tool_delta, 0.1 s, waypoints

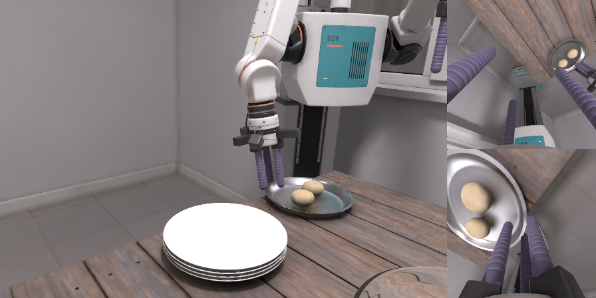R 120 309 736, 18 98 -11, -87 11 -49, 31. L 441 32 631, 0 100 0, -98 0 -21, 116. Camera 332, 1 30 95, 100 -3 0

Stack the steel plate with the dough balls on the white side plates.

R489507498500500500500 L500500500500500500500
